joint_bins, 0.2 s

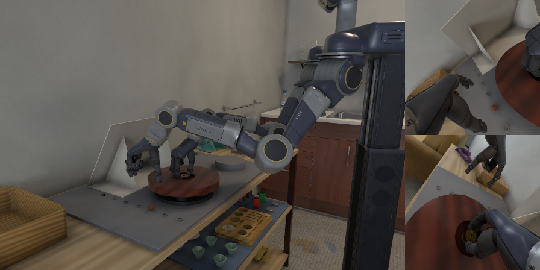R joints -31 43 6 57 10 -66 -23, 570 115 81, -1 0 -100, 67 74 -1, 23, tips 13 27 124, 24 66 125, 6 65 125, -10 40 60, -21 40 54. L joints 37 51 -39 64 43 -71 -20, 642 299 137, 0 0 -100, -95 32 0, 92, tips 15 7 124, 24 -101 126, 6 -101 125, -10 -40 66, -22 -39 60. Torso joints 650. Base. Camera 269 1132 455, 22 -96 -20, -97 -22 1

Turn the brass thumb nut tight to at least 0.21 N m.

109 123 130 135 66 129 230 22 128 128 128 128 128 128 128 128 128 128 128 127 128 129 127 128 128 128 128 128 128 128 246 128 128 128 128 128 128 128 128 128 128 128 128 128 128 128 128 128 128 128
